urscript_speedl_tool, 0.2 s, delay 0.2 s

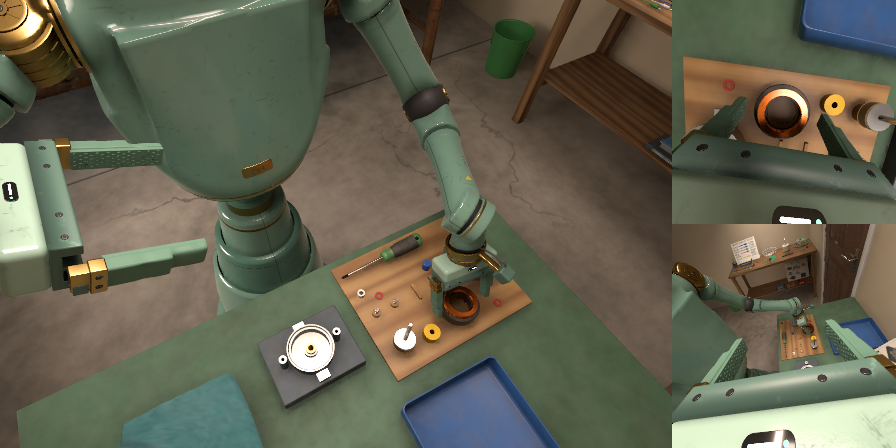R -146 285 226, 79 41 46, 49 3 -87, 110. L 251 764 352, 13 95 -30, -92 0 -39, 99. Base. Camera 820, 0 82 57, 100 0 0

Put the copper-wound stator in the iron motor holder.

speedl(in_tool([0.000, 0.000, 0.000, 0.00, 0.00, 0.00]), a=5) # right
rq_move(0) # right
speedl(in_tool([-0.004, -0.001, 0.014, 0.00, 0.00, 0.00]), a=5) # left
rq_move(24) # left
set_base([0.000, 0.000, 0.00])
